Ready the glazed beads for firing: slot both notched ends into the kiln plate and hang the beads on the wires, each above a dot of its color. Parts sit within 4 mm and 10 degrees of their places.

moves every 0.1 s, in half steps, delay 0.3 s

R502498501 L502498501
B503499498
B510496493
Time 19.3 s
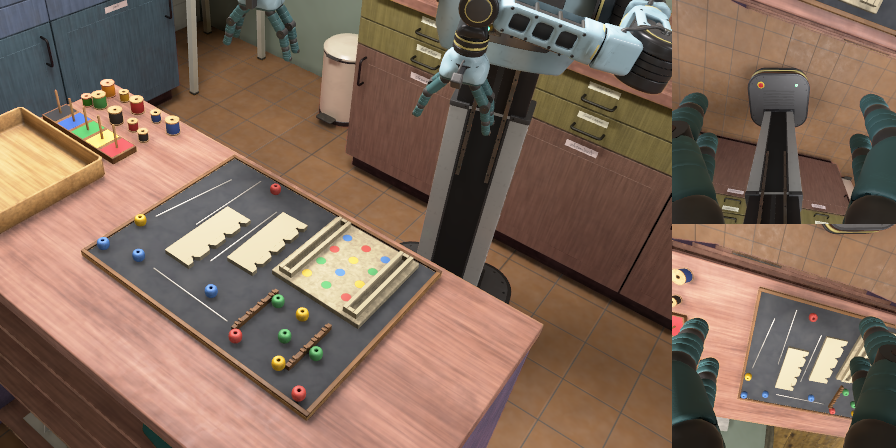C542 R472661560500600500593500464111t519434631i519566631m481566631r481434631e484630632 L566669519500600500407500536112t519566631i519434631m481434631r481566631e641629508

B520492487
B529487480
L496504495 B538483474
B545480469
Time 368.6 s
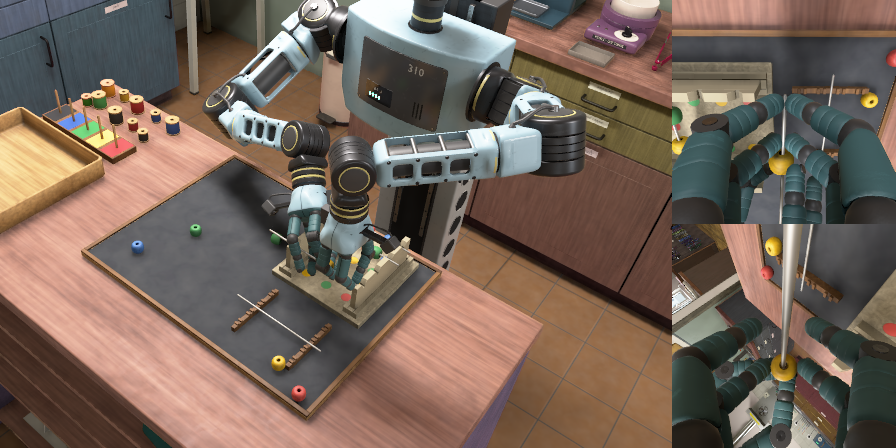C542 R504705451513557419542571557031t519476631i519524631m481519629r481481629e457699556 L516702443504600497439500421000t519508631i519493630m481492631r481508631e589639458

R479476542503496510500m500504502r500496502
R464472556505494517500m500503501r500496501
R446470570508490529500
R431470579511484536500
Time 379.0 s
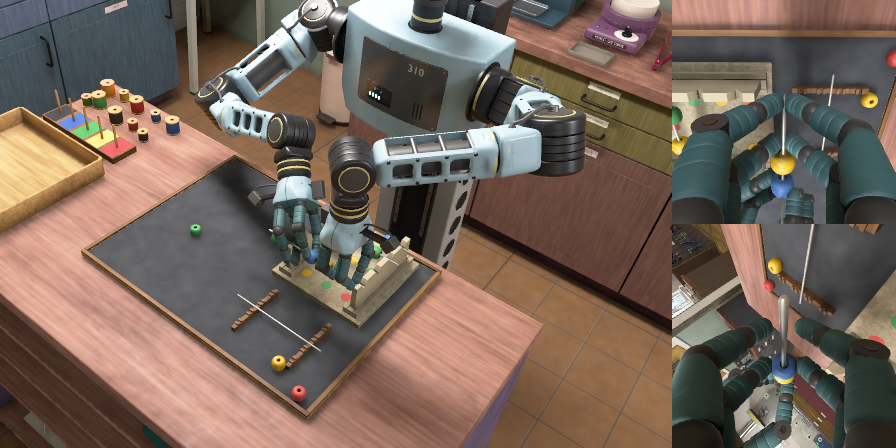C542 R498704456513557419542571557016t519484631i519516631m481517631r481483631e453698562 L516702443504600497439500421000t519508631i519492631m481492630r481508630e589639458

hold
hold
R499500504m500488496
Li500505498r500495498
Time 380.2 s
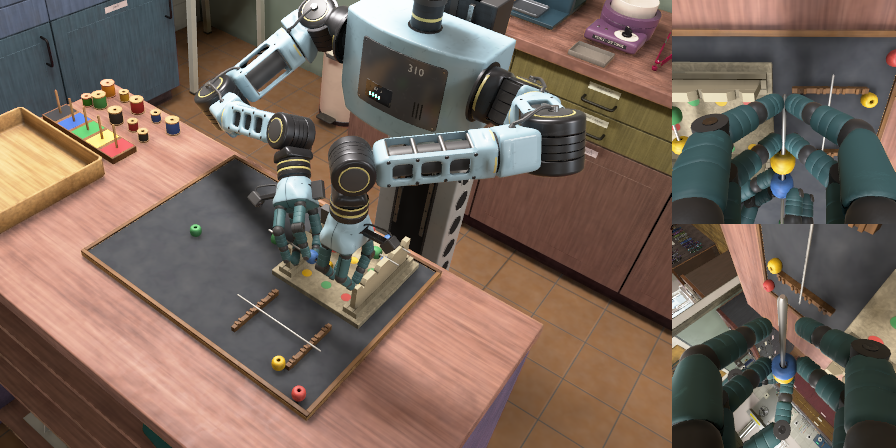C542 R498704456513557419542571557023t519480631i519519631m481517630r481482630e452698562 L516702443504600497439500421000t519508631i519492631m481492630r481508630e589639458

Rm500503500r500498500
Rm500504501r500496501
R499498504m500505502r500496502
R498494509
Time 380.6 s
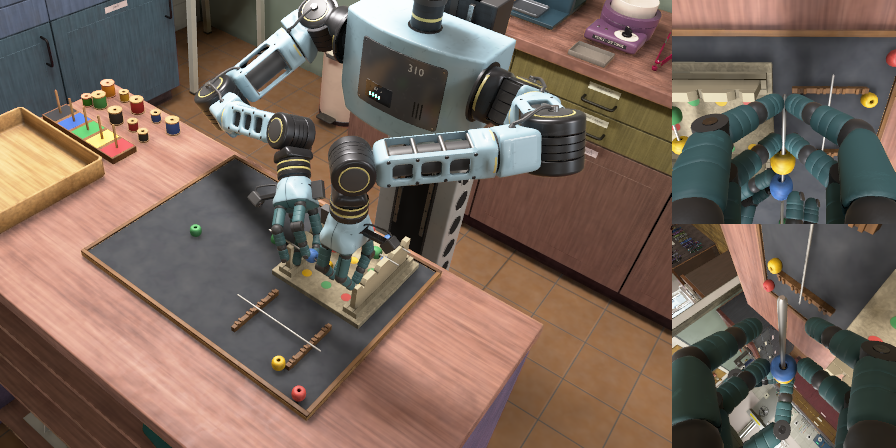C542 R498704456513557419542571557032t519476631i519524631m481519629r481480629e452698562 L516702443504600497439500421000t519508631i519492631m481492630r481508630e589639458

R496490516
R491484528501498504500
R482478539503496510500e475478520
R469474549504492522500
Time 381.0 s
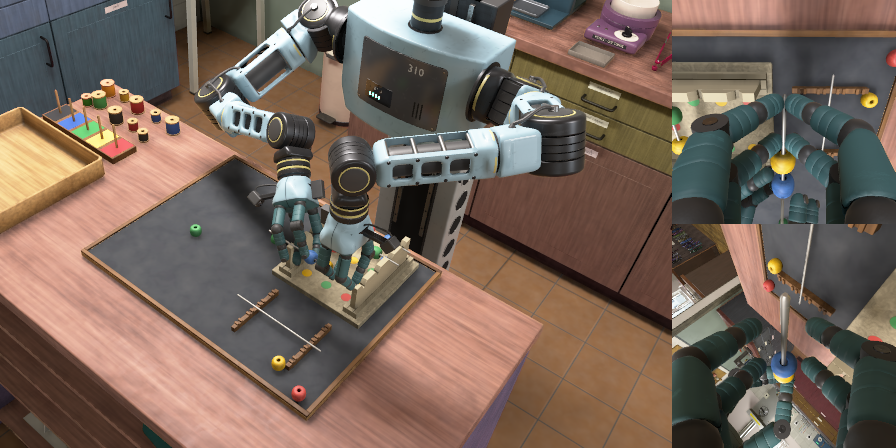C542 R498704457513557419542571557032t519476631i519524631m481524631r481476631e452698563 L516702443504600497439500421000t519508631i519492631m481492630r481508631e589639458

R456472557507488531500
R443472563512482542500
R432476566515478552500
R425484566517476559500
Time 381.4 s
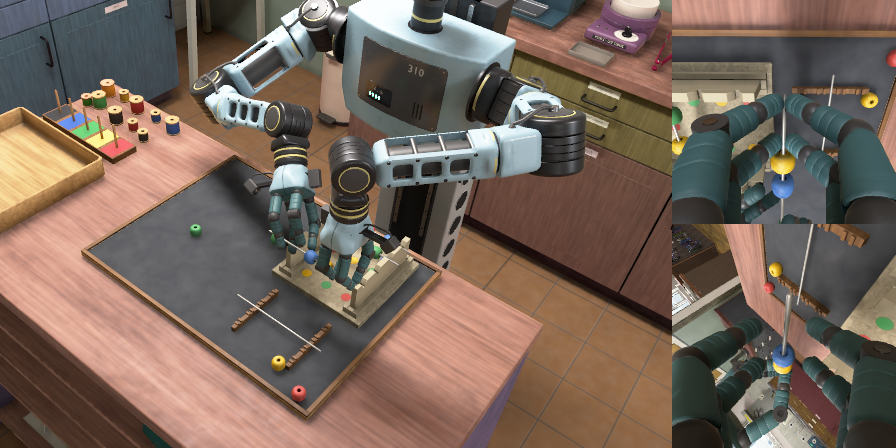C542 R494701463511559420535573559032t519476631i519524631m481524631r481476631e447694567 L516702443504600497439500421000t519508631i519492631m481492630r481508631e589639458

R423492564519474563500
R420504561519474565500
R418516555519474565500
R417528551519474565500
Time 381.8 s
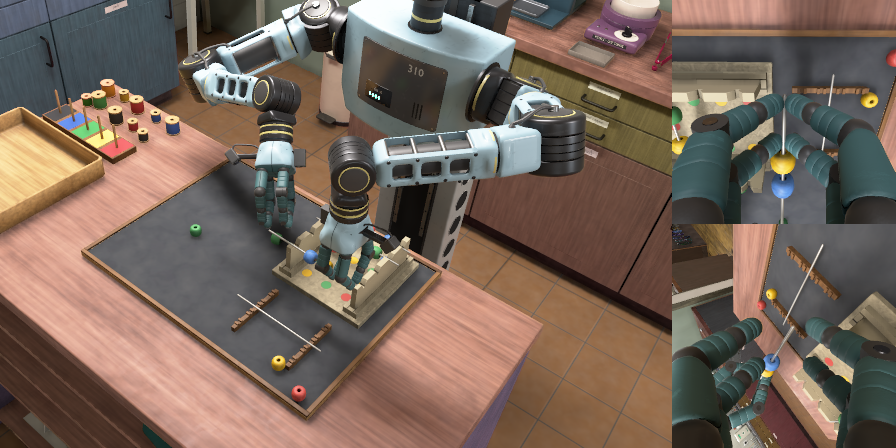C542 R483697474502567426506574567032t519476631i519524631m481524631r481476631e440685575 L516702443504600497439500421000t519508631i519492631m481492630r481508631e589639458

R418536547519474563500
R418542547519474563500
R420546546519474563500
R423546543519474563500
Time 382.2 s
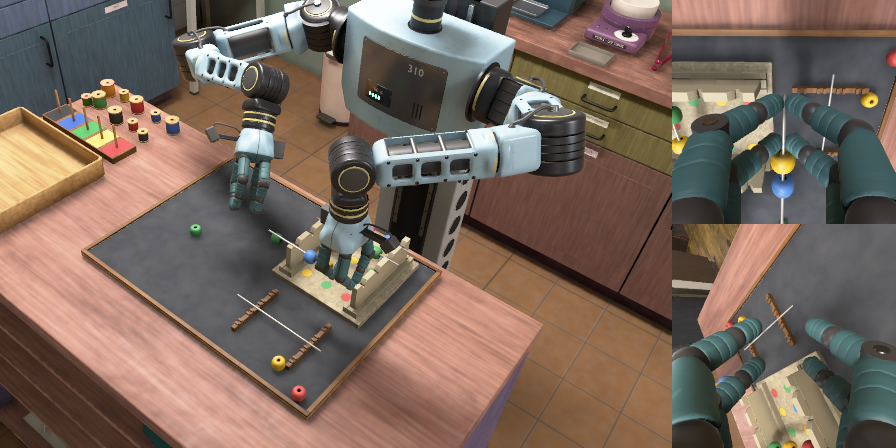C542 R468700483486572432469562572032t519476631i519524631m481524631r481476631e437680584 L516702443504600497439500421000t519508631i519492631m481492630r481508631e589639458

R427548542519476563500
R434548538517478559500
R448550534514478554500
R464548525512482547500
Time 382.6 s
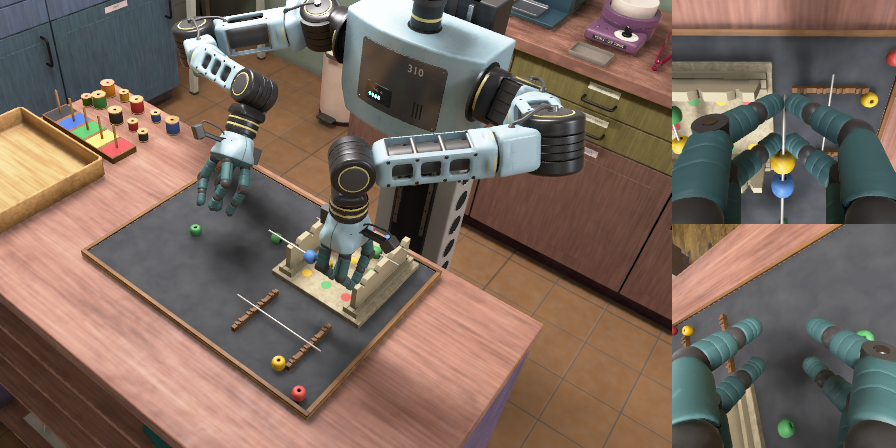C542 R456707489472571436442541571032t519476631i519524631m481524631r481476631e436679591 L516702443504600497439500421000t519508631i519492631m481492630r481508631e589639458

R476544517511486536500
R488536510508490527500
R495526506505494517500
R501516502503496510500
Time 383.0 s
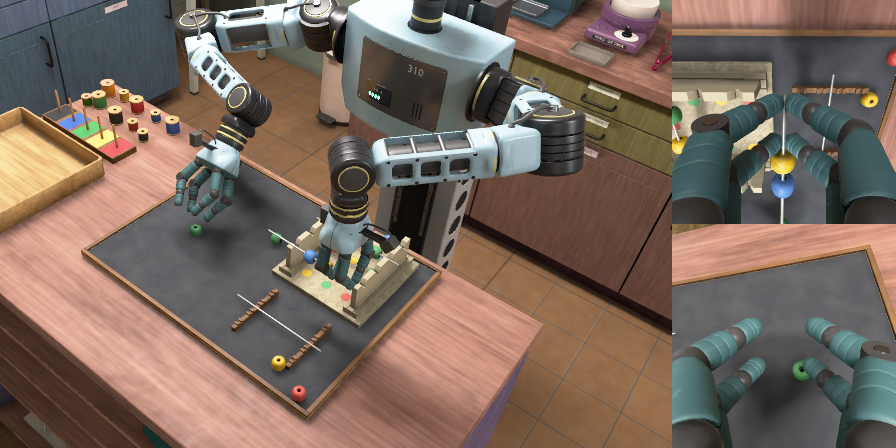C542 R445717495456564437424510564032t519476631i519524631m481524631r481476631e436679599 L516702443504600497439500421000t519508631i519492631m481492630r481508631e589639458

R502508501
hold
hold
hold
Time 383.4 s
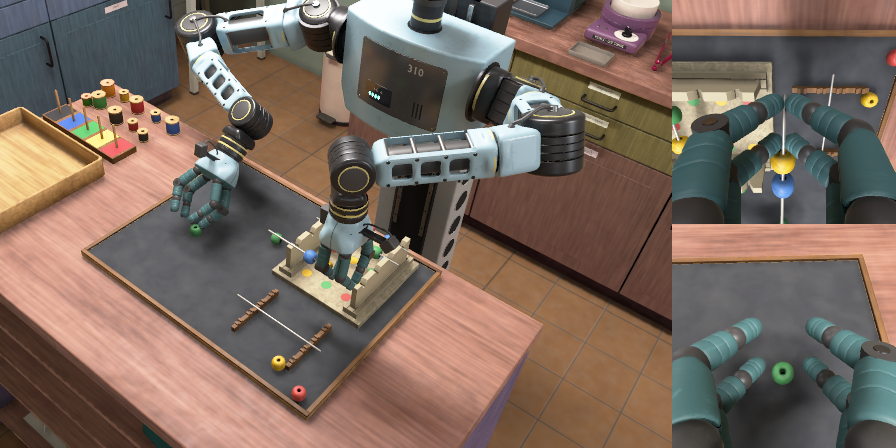C542 R444721496452562438421500561032t519476631i519524631m481524631r481476631e437681599 L516702443504600497439500421000t519508631i519492631m481492630r481508631e589639458

hold
hold
hold
R502498499
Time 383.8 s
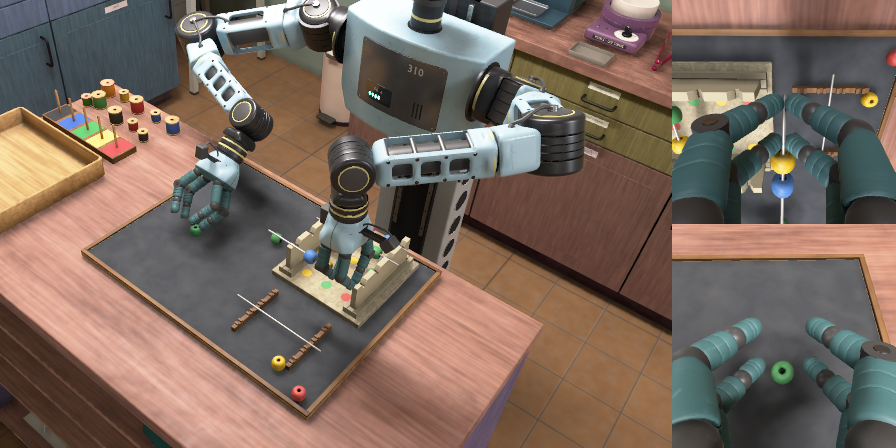C542 R444721496452562438421500561032t519476631i519524631m481524631r481476631e437681599 L516702443504600497439500421000t519508631i519492631m481492630r481508631e589639458

hold
hold
R502498501
hold
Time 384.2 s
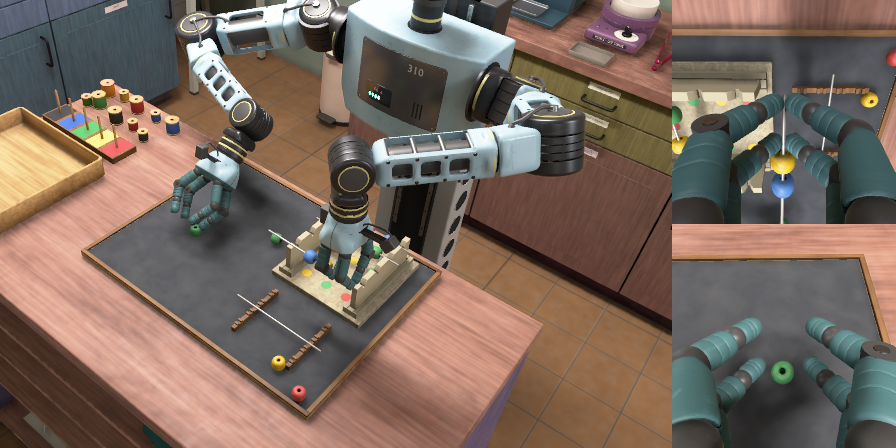C542 R444721496452562438421500561032t519476631i519524631m481524631r481476631e437681599 L516702443504600497439500421000t519508631i519492631m481492630r481508631e589639458

hold
R502506501
R502514501
R502526501e501504496
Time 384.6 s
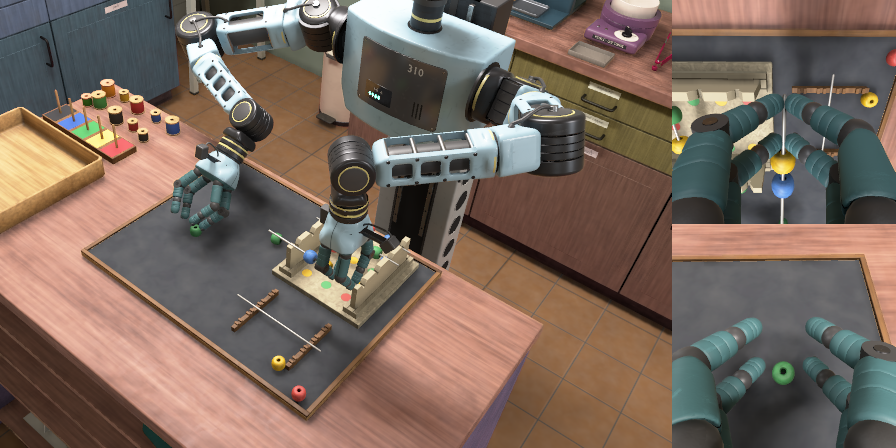C542 R444721496452562438421500561032t519476631i519524631m481524631r481476631e437681599 L516702443504600497439500421000t519508631i519492631m481492630r481508631e589639458

R502532501e501504496
R502528501e500500494
R502520501e498496494
R503510503
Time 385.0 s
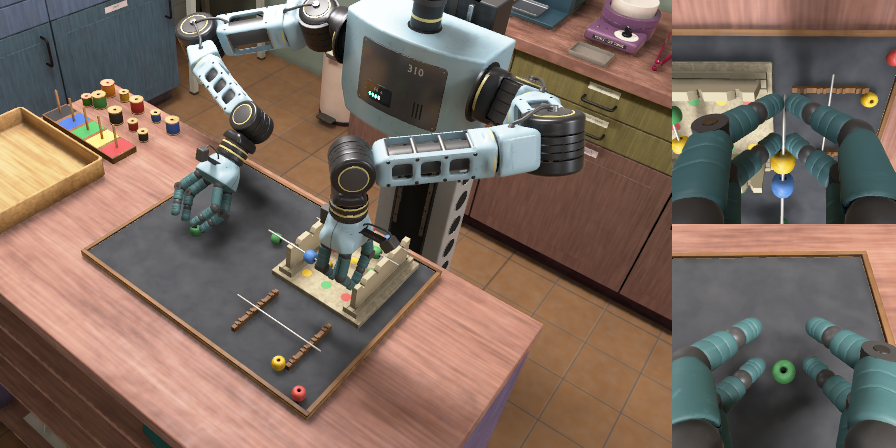C542 R444723496452562438421500561032t519476631i519524631m481524631r481476631e437682599 L516702443504600497439500421000t519508631i519492631m481492630r481508631e589639458

hold
hold
R502500501
hold
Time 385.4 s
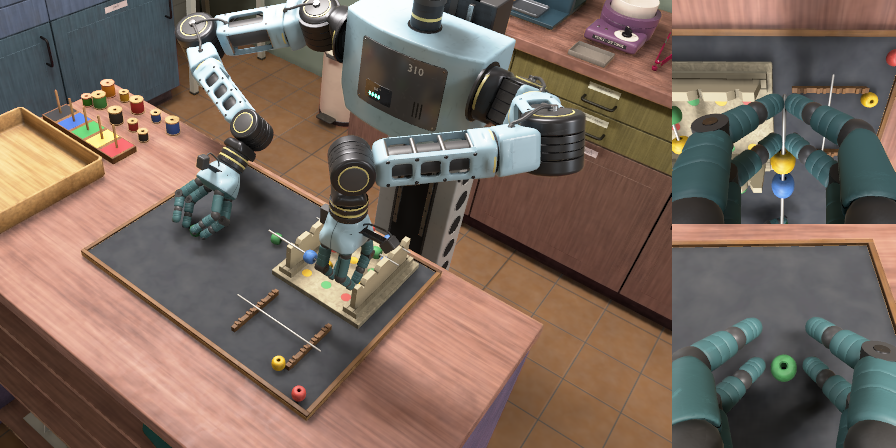C542 R444727496452562438421500561032t519476631i519524631m481524631r481476631e437681598 L516702443504600497439500421000t519508631i519492631m481492630r481508631e589639458

hold
hold
Rt500505500i500495500m500494500r500505500
R502498499500498500500
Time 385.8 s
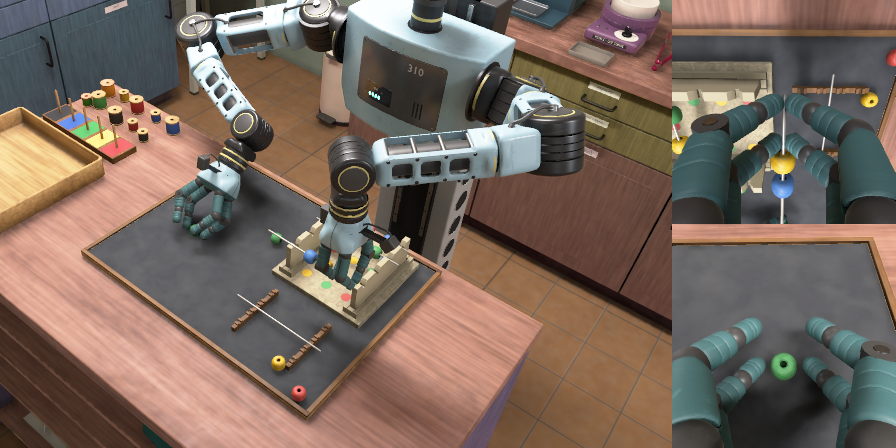C542 R444728496452562438421500561032t519476631i519524631m481524631r481476631e437681598 L516702443504600497439500421000t519508631i519492631m481492630r481508631e589639458

Rt500505500i500495500r500505500
Rt500504500i500495500m500496500r500505500
R502494501t500503499i500495498m500494498r500505498
R502486501499502498500t500502500i500498500m500498500r500502500
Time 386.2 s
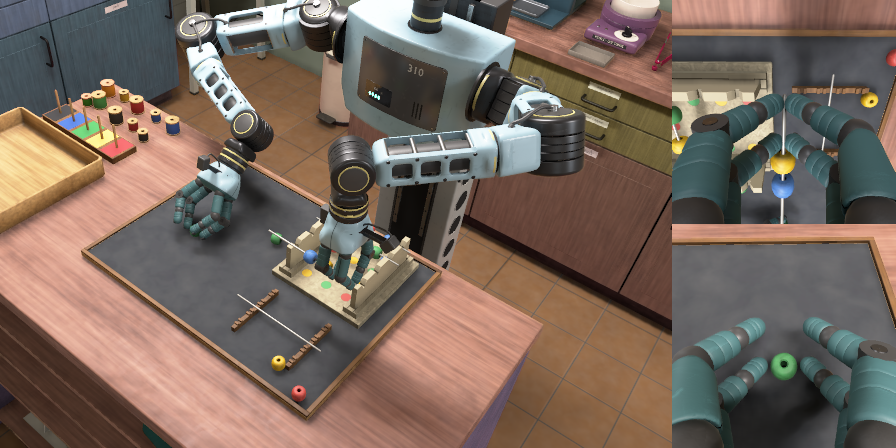C542 R444728496452562438421500561025t519479631i519521631m481521631r481479631e437681598 L516702443504600497439500421000t519508631i519492631m481492630r481508631e589639458

R504478499498504492500t500502500i500496499m500495499r500504499
R508470493495508485500t500505498i500492497m500490496r500509497
R513464488492512473500i500492497r500510497
R520460482489516462500t500498501i500503501m500499500r500502500
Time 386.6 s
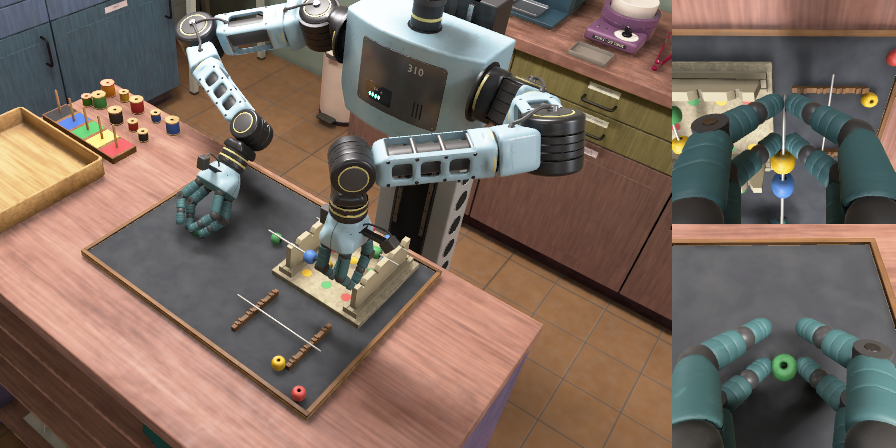C542 R444727496453562437420501561016t519484631i519516630m481518631r481482631e437681598 L516702443504600497439500421000t519508631i519492631m481492630r481508631e589639458

R524460476485522450500
R529462473483524441500
R531464472481526435500r500503500
R533468471480528433500
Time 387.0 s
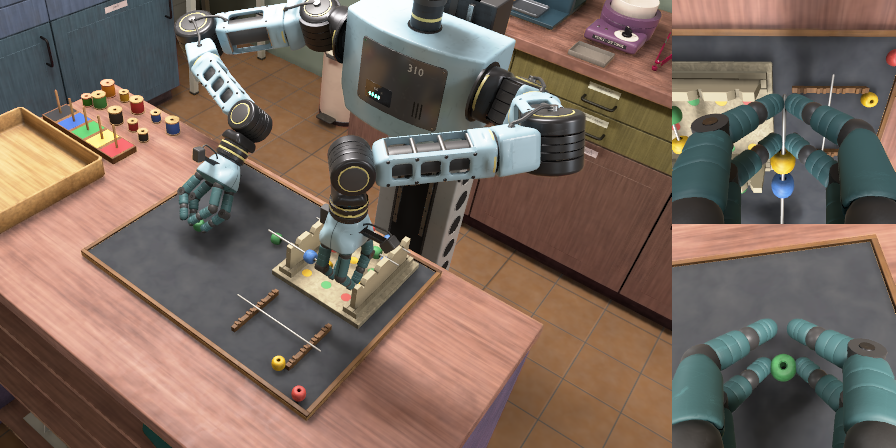C542 R447721493459566438426516566010t519486630i519512629m481517631r481482631e436679596 L516702443504600497439500421000t519508631i519492631m481492630r481508631e589639458

R535470471482528430500r500503500
R537472470482528430500r500503499e500502487
R537472470482528430500m500497499r500504499
R537472470480528433500
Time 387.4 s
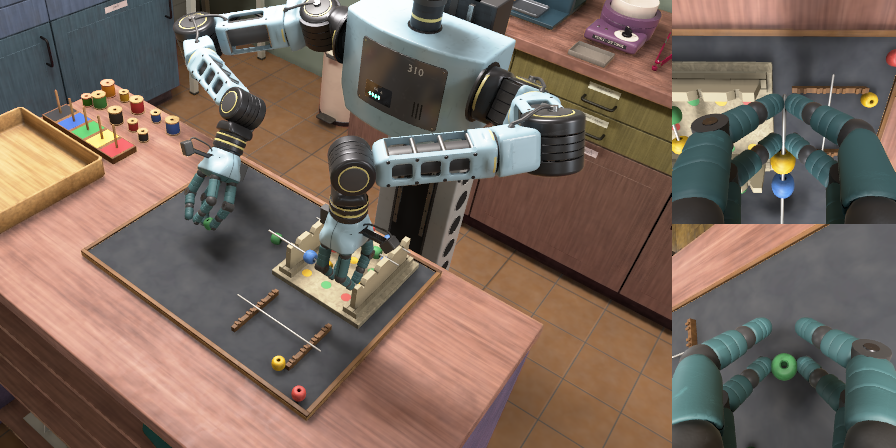C542 R451716489473572436446544572016t519483631i519516631m481518632r481482632e436679595 L516702443504600497439500421000t519508631i519492631m481492630r481508631e589639458

R539474470480528433500m500496499
R541474469480528433500
R543478471480526433500
R543482471481524437500m500495499
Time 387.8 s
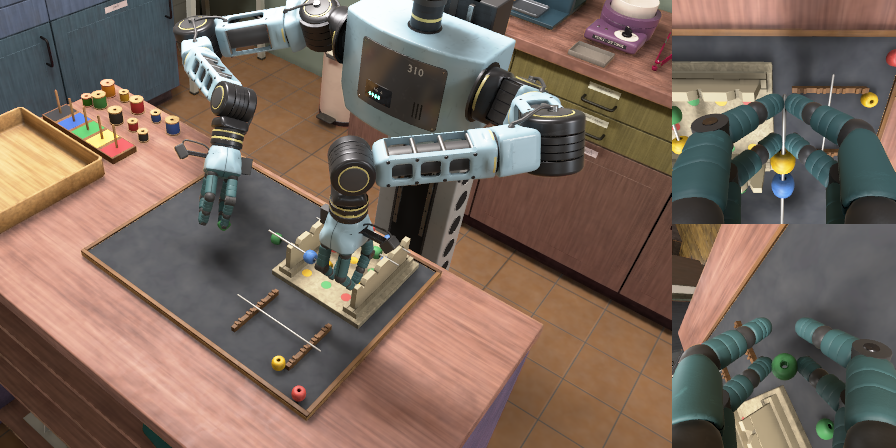C542 R459711483493571430485568572017t519483631i519517631m481518632r481483632e437681593 L516702443504600497439500421000t519508631i519492631m481492630r481508631e589639458

R542488473484522446500r500504498
R537492477487518456500m500495498
R530496483490514467500m500495498
R524498489493508477500
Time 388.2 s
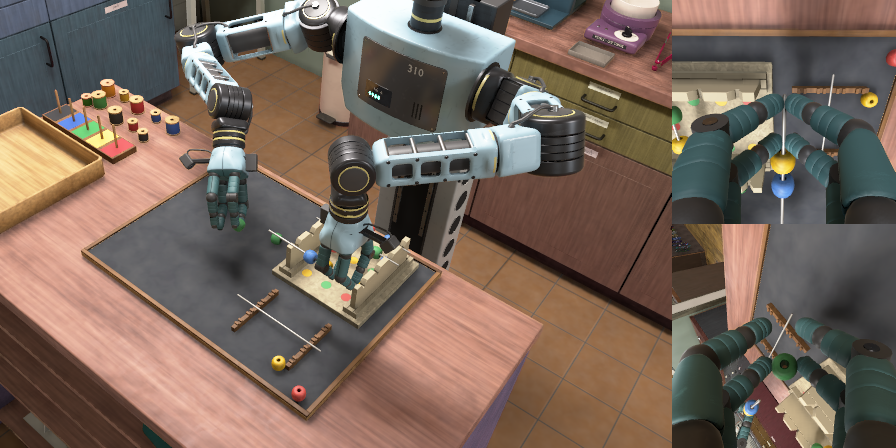C542 R465708478507564424519574564017t519483631i519517631m481518632r481483632e437684592 L516702443504600497439500421000t519508631i519492631m481492630r481508631e589639458

R513498494m500495498r500505498
hold
Rm500494498
hold
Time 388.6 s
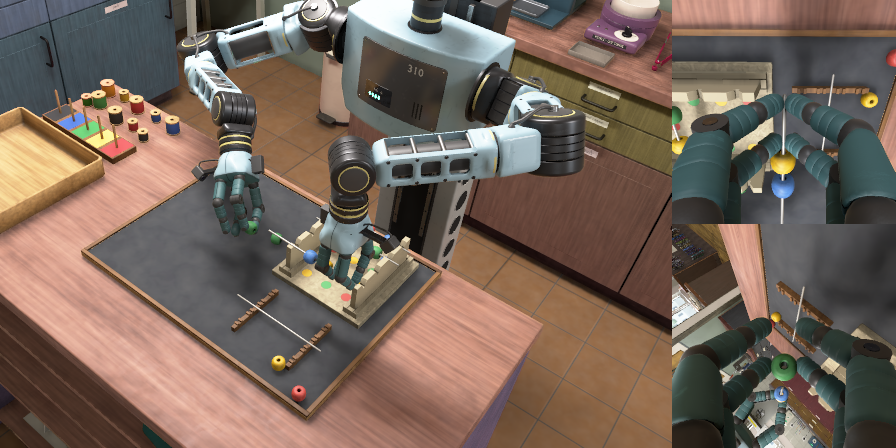C542 R470707474513558419541571557017t519483631i519517631m481517631r481483631e439688590 L516702443504600497439500421000t519508631i519492631m481492630r481508631e589639458

hold
R505496503r500506499
R510494505
R514488506498502501500m500493498
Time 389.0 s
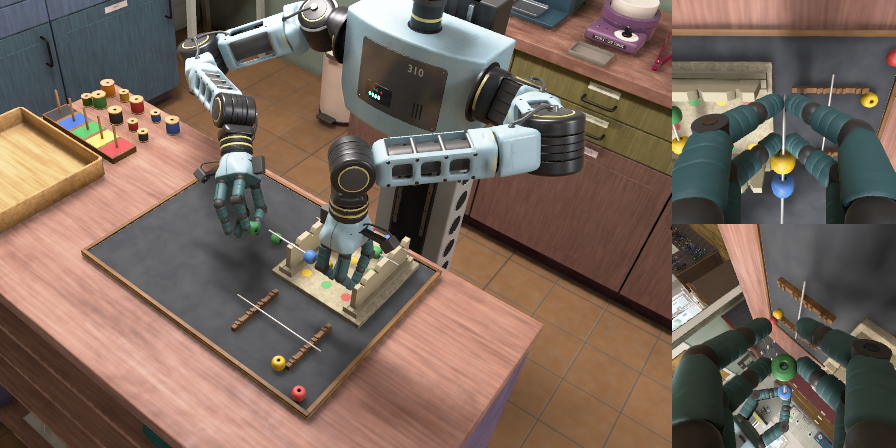C542 R471707474514557419543570557017t519483631i519517631m481517631r481483631e439688590 L516702443504600497439500421000t519508631i519492631m481492630r481508631e589639458

R518486505
R521488500
R524492495
R522496489r500507498
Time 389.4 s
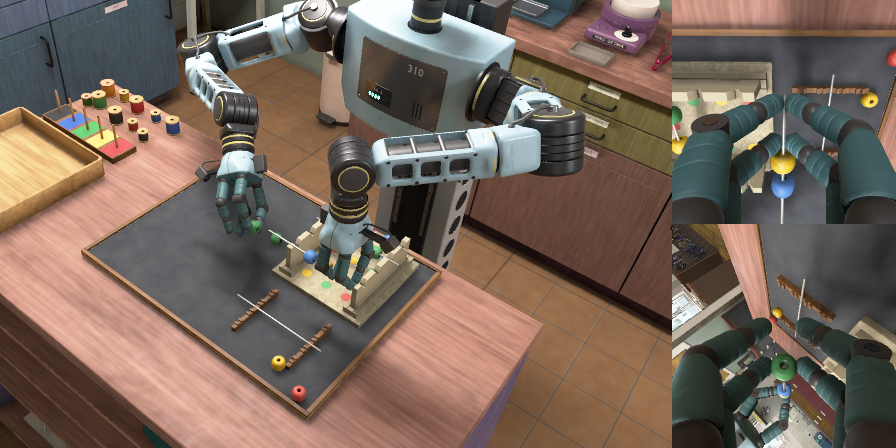C542 R472706475513556419543571556017t519483631i519517631m481517631r481483631e439689590 L516702443504600497439500421000t519508631i519492631m481492630r481508631e589639458

R523498487
R526498482m500493498e504502472
R531500478
R542498471
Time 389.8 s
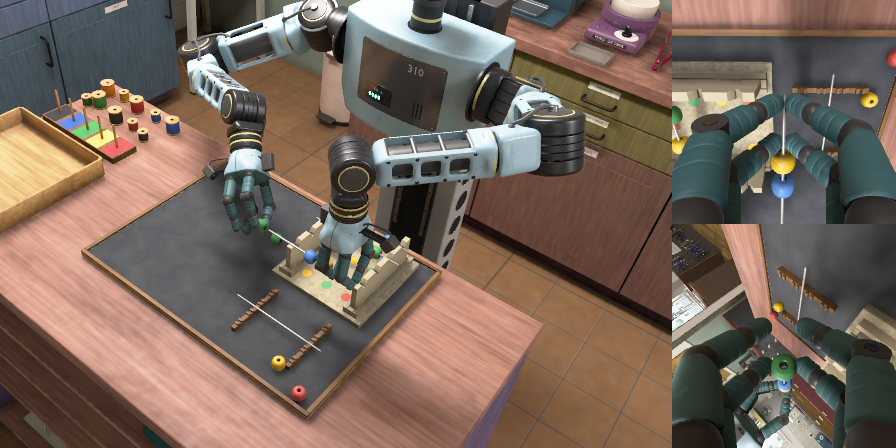C542 R475704474513556418543571556017t519483631i519517631m481517631r481483631e439689588 L516702443504600497439500421000t519508631i519492631m481492630r481508631e589639458

R548500465
R550498464m500492498r500508497
R545500468
R533498478
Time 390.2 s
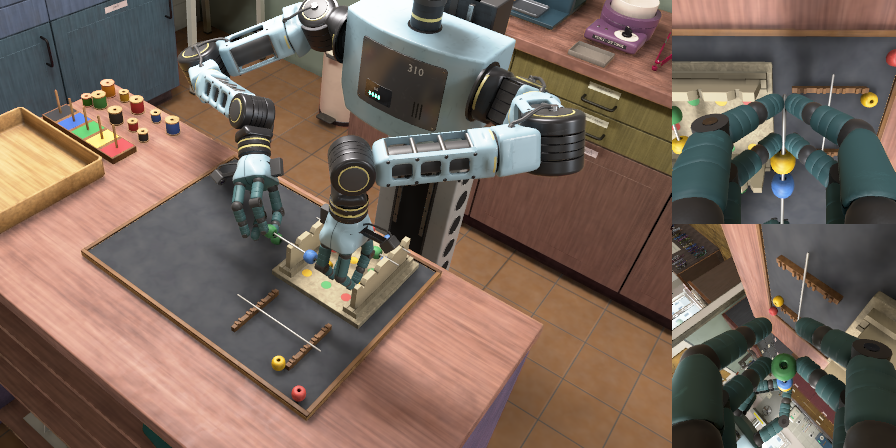C542 R480705470513556418543571556017t519483631i519517631m481517631r481483631e441690582 L516702443504600497439500421000t519508631i519492631m481492630r481508631e589639458

R521498486
R511498495
hold
hold
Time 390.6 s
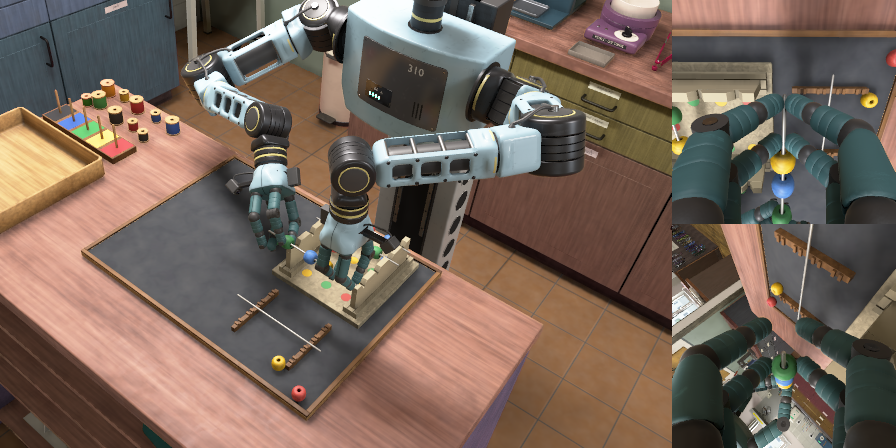C542 R487705464513556418543571556017t519483631i519517631m481517631r481483631e444692574 L516702443504600497439500421000t519508631i519492631m481492630r481508631e589639458

hold
Rt500494500i500506500m500497498r500501498
Rt500492500i500508500m500500498r500498498
Rm500502498r500497498
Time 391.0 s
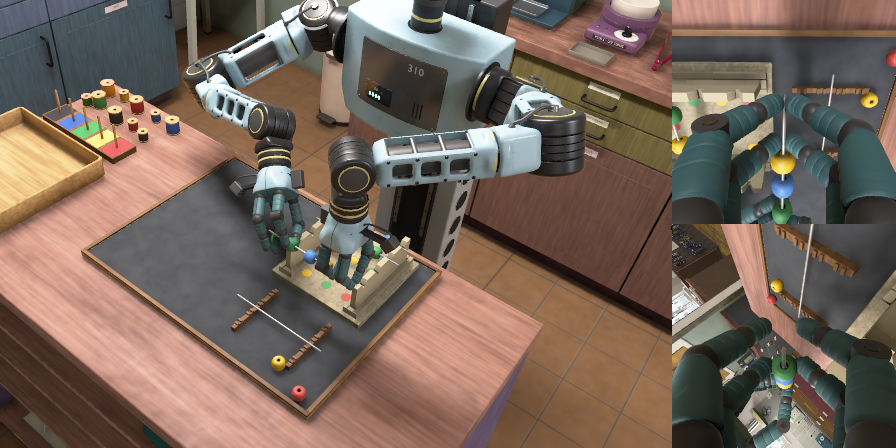C542 R489705463513556418543571556017t519483631i519517631m481517631r481483631e445693572 L516702443504600497439500421000t519508631i519492631m481492630r481508631e589639458

Rm500503499r500497499
Rm500504499r500496500
Rm500505501r500496501
hold
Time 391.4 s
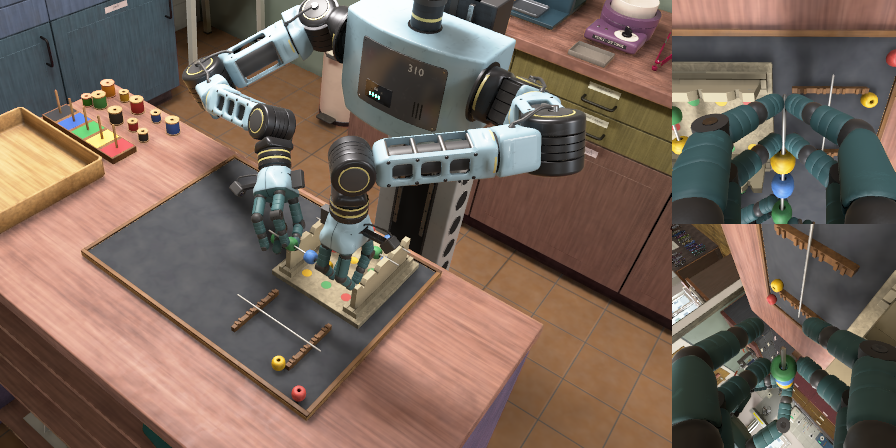C542 R489705463513556418543571556031t519476631i519523631m481519630r481481629e444693572 L516702443504600497439500421000t519508631i519492631m481492630r481508631e589639458

R501498504r500498501
R500496506
R498490515r500499501
R495484526
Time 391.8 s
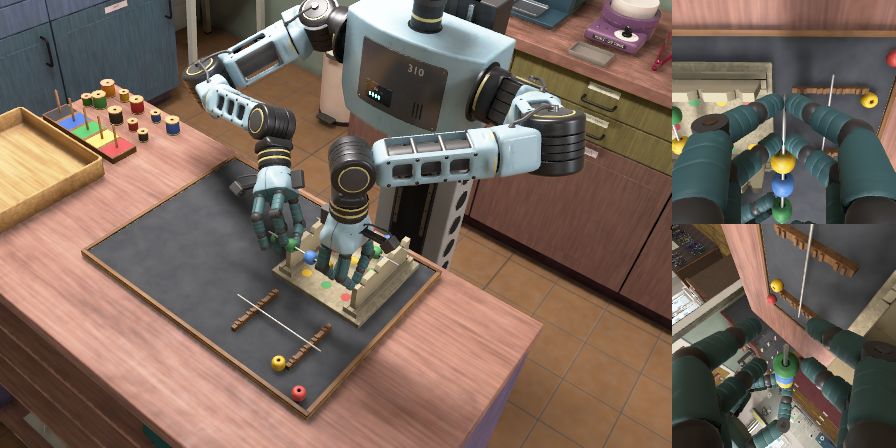C542 R489705463513556418543571556032t519475631i519524631m481523630r481477630e444693572 L516702443504600497439500421000t519508631i519492631m481492630r481508631e589639458

R490474543
R481468556500498500500
R472464567499496504500
R462466570499490511500 L503500503
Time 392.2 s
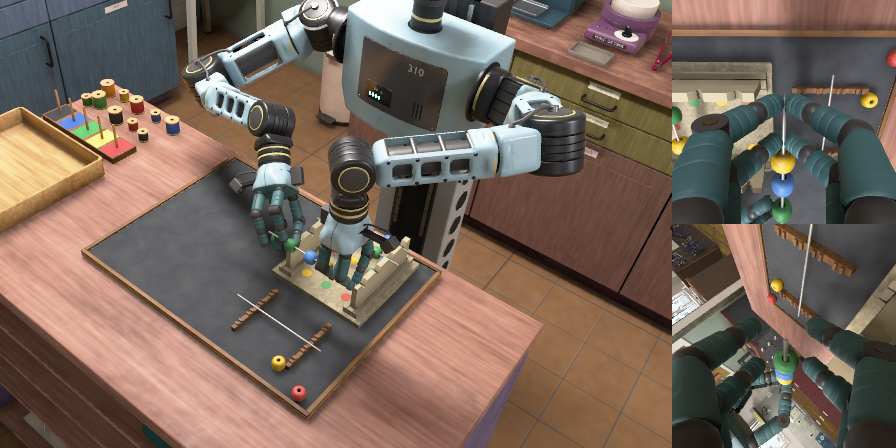C542 R488703465513556418543571556032t519475631i519524631m481524631r481476631e444692574 L516702443504600497439500421000t519508631i519492631m481492630r481508631e589639458

R455472567495484520500 L507502510503500497500
R451478560494476531500e478454581 L514506519507498496500
R448486551493468542500 L526514532512498490500
R448492542492462550500 L536522546515498487500
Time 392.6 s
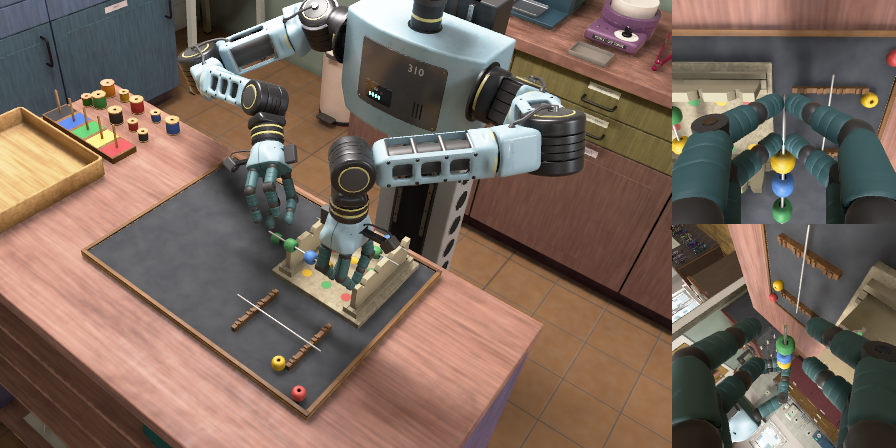C542 R483697476514556418539573556032t519475631i519524631m481524631r481476631e439687587 L516702443504600497439500421000t519508631i519492631m481492630r481508631e590639458

R450496536491458555500 L547530559520500484500
R449498532490456559500 L553534568522500483500
R451498531490456559500 L553534566522500483500
R453500531491454561500 L546532557519498486500
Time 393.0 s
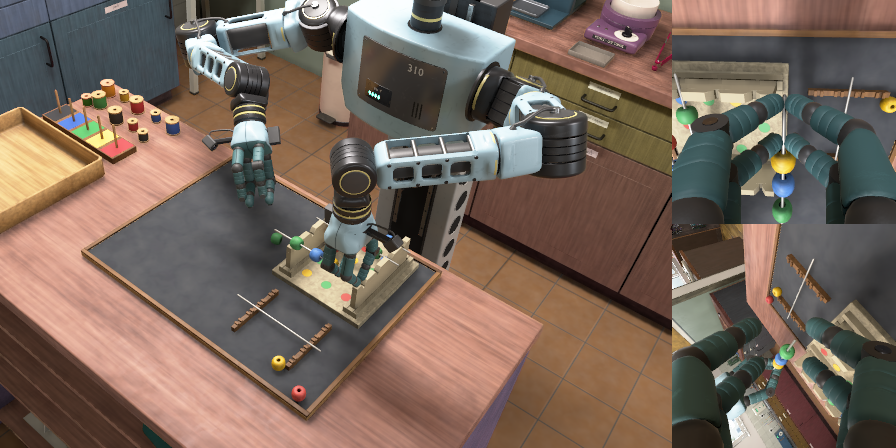C542 R474695485515556419510581558032t519475631i519524631m481524631r481476631e437680599 L521705449510599503440509421000t519508631i519492631m481492630r481508631e591640458

R455500532490454559500 L533524542514498490500
R455500532490454559500 L523516529
R455500532490454559500 L513508515
R457500531489454562500
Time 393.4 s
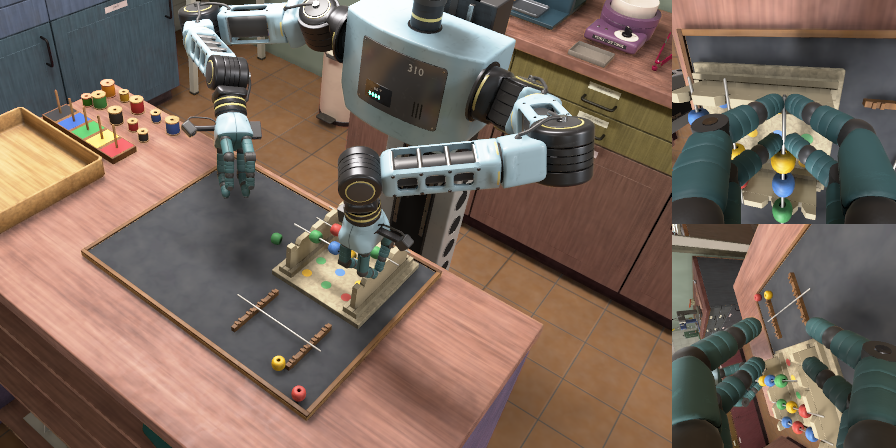C542 R467695489517557419473581552032t519475631i519524631m481524631r481476631e437676606 L528710458518597514441522422000t519508631i519492631m481492630r481508631e594642457

R460500533489454562500
R460502535489456562500
R460502535491456561500
R463504536491454561500
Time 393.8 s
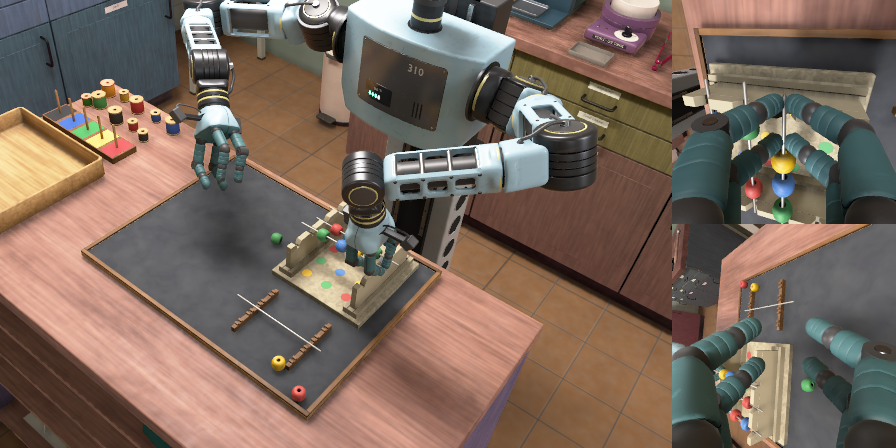C542 R458695495518558421431565532032t519475631i519524631m481524631r481476631e438672615 L531712462520596517442526422000t519508631i519492631m481492630r481508631e595643456

R463504536490454559500
R465506535490456557500
R468506532491460553500
R473504529493466546500
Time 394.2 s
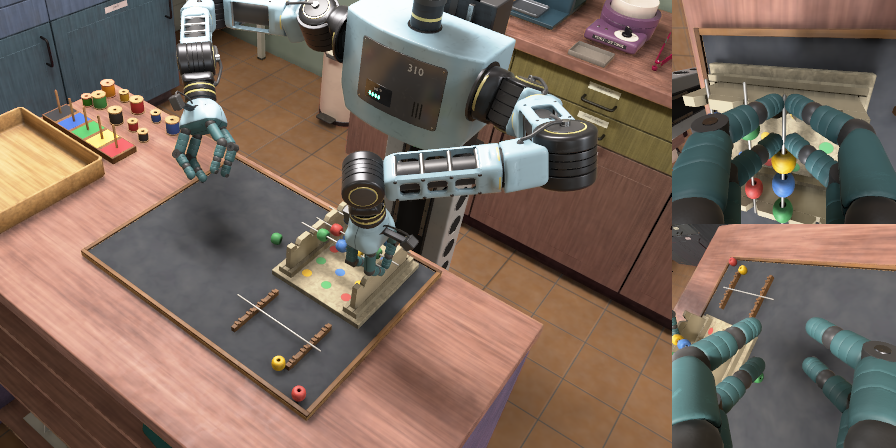C542 R451696501518560422407537507032t519475631i519524631m481524631r481476631e440669621 L531712462520596517442526422000t519508631i519492631m481492630r481508631e595643456

R481504522496474535500
R488502516497482524500
R495500510498490513500
hold
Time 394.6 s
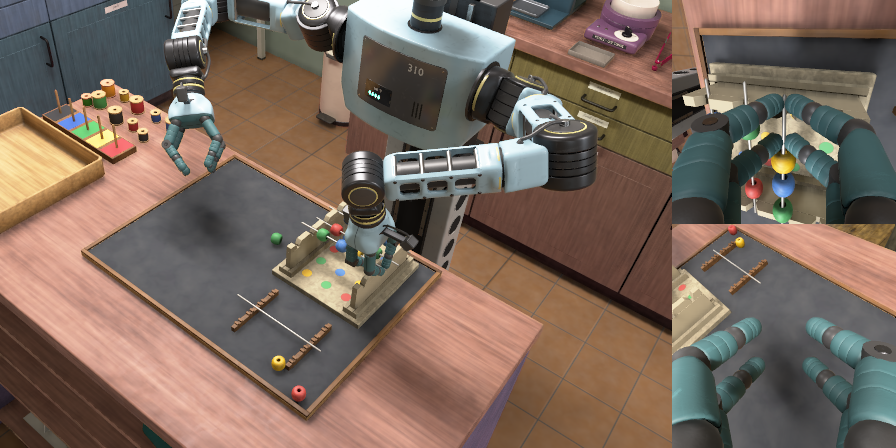C542 R446697506517561423402508484032t519475631i519524631m481524631r481476631e442667625 L531712462520596517442526422000t519508631i519492631m481492630r481508631e595643456

hold
hold
L502502501
L502508501
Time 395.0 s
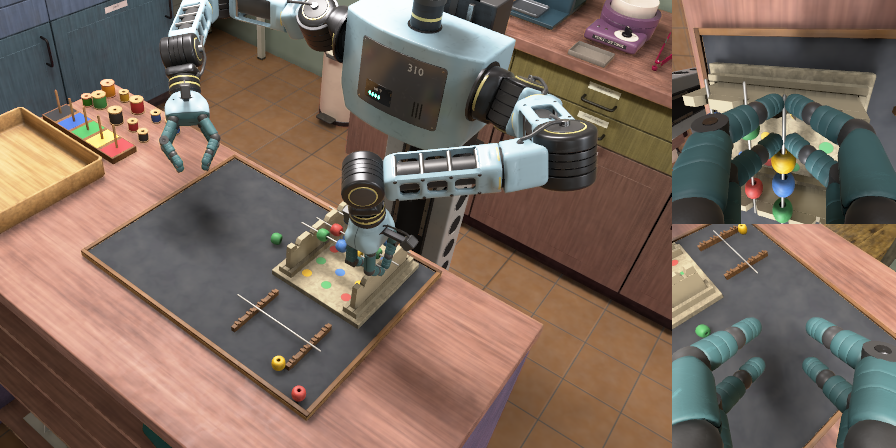C542 R444697507517561423402500478032t519475631i519524631m481524631r481476631e443667626 L531712462520596517442526422000t519508631i519492631m481492630r481508631e595643456

L502514501502502501500
L502518501
L502520499
L502518499
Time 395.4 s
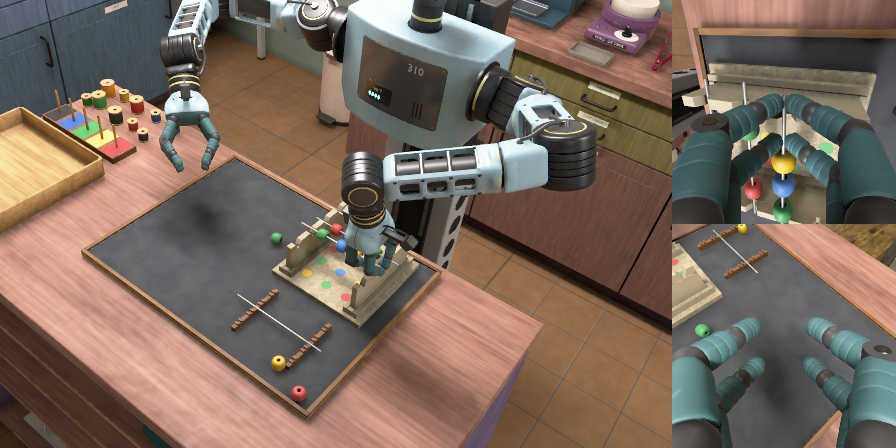C542 R444697507517562423402500478032t519475631i519524631m481524631r481476631e443666626 L531713462520596517442526422000t519508631i519492631m481492630r481508631e595644456

L502514499
L502508501
L502504501
hold
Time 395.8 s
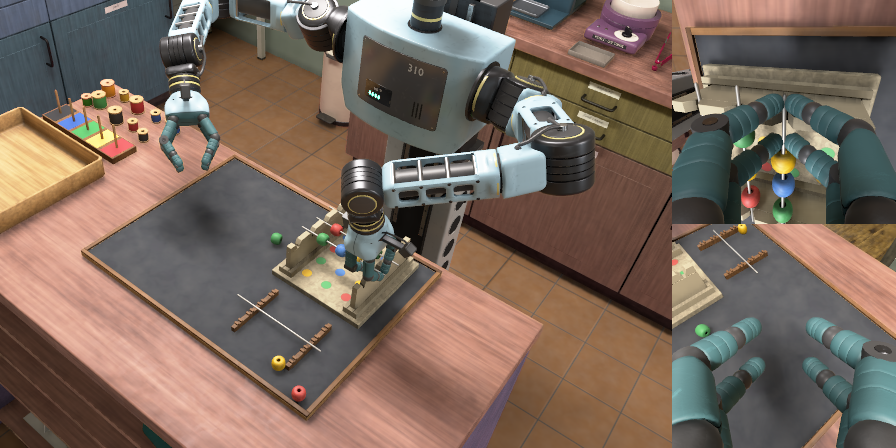C542 R444697507517562423402500478032t519475631i519524631m481524631r481476631e443666626 L531716462520596518441526423000t519508631i519492631m481492630r481508631e594645456

hold
hold
hold
hold
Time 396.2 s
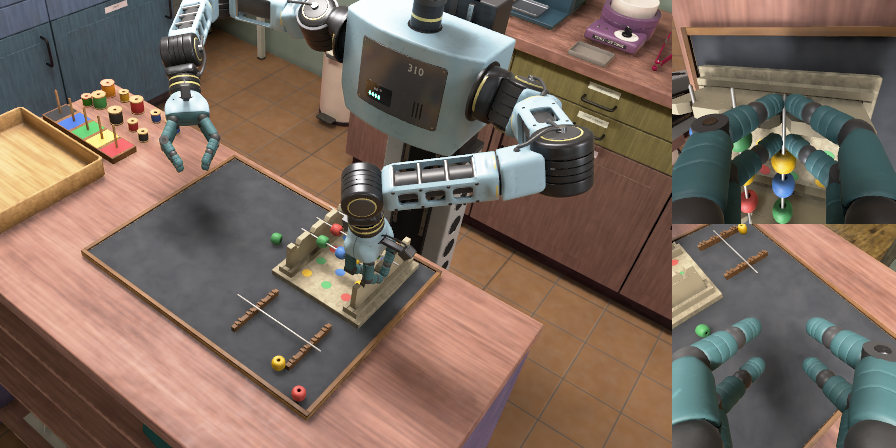C542 R444697507517562423402500478032t519475631i519524631m481524631r481476631e443666626 L531717462520596518442526423000t519508631i519492631m481492630r481508631e594646456

hold
hold
hold
hold
